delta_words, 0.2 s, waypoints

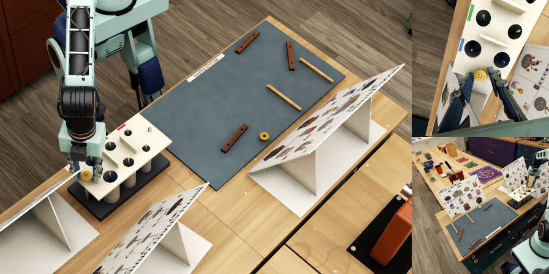R -171 1396 879, 0 100 0, 99 0 -13, 36. Base. Camera 1539, 7 81 58, 100 -9 0

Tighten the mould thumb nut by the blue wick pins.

R right 0 tipaway 0 close 16 B500500500
